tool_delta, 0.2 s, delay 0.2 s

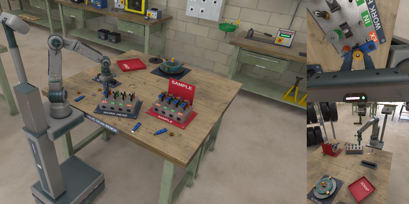R -311 920 1561, -2 100 0, -50 -1 -87, 28. Base. Camera 2050, 3 55 83, 100 -6 0

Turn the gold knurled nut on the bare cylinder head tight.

R502501500501501598497 B500500500
